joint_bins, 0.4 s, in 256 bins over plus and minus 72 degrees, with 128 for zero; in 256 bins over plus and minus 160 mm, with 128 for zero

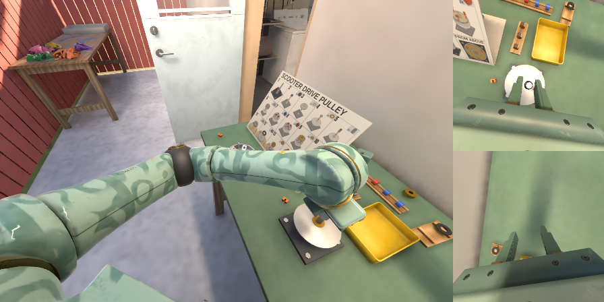R joints 125 75 -119 115 136 -136 28, 372 -457 182, -20 -36 -91, -87 50 -1, 46. L joints 71 0 -72 107 81 -111 -101, 410 -136 150, 33 -38 -86, -77 -64 0, 23. Torso joints 323. Base. Camera 148 28 523, 67 25 -70, 35 -94 0

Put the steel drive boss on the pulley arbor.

128 128 128 128 128 128 128 107 121 129 125 126 118 134 122 0 128 128 128 128
